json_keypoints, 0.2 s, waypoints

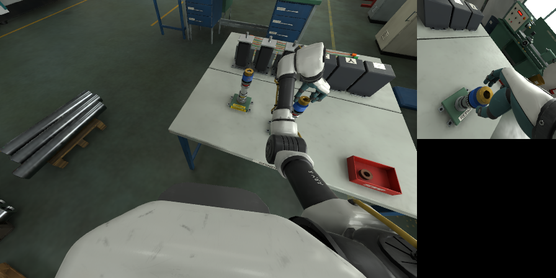R 574 -370 245, 0 0 -100, 17 -98 1, 59, tips 15 9 124, 24 83 125, 6 84 125, -10 40 65, -22 39 60. Base. Camera 59 4 693, 50 6 -86, 11 -99 0
{"arm": {"points": [573.8, -369.5, 364.7, 567.1, -331.1, 244.5, 580.9, -409.1, 244.9], "thumb": [15.0, 9.3, 124.1], "index": [23.6, 83.2, 125.1], "middle": [6.3, 83.9, 125.2], "ring": [-9.6, 40.3, 65.5], "little": [-21.5, 39.2, 59.5]}, "base": [0.0, 0.0, 0.000]}

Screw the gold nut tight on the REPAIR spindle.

{"arm": {"points": [579.8, -387.9, 364.8, 572.2, -349.6, 244.6, 587.8, -427.5, 245.0], "thumb": [15.1, 8.6, 124.1], "index": [23.6, 83.4, 125.1], "ring": [-9.7, 40.3, 65.6], "little": [-21.4, 39.3, 59.6]}}
